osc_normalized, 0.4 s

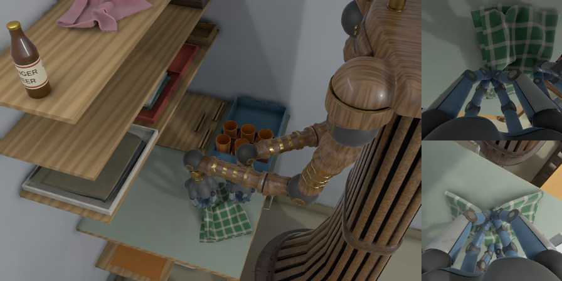R 407 12 68, 8 3 -100, 41 91 6, 4, tips 0 -12 180, 10 -1 177, 1 11 180, -14 1 180. L 529 68 70, -13 -5 -99, -40 -91 10, 5, tips 0 12 179, 11 -2 179, 3 -13 180, -8 1 180. Base. Camera 206 1070 1594, 19 -65 -74, -96 -27 -2

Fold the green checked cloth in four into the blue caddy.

[0.002, 0.007, 0.123, 0.000, 0.000, 0.000, 1.00, 0.000, 0.000, 0.000, 0.000, 0.000, 0.000, 0.000, 0.000, 0.000, 0.000, 0.000, 0.000, 0.002, 0.000, 0.120, 0.000, 0.000, 0.000, 1.00, 0.000, 0.000, 0.000, 0.000, 0.000, 0.000, 0.000, 0.000, 0.000, 0.000, 0.000, 0.000, 0.000, 0.000, 0.000]
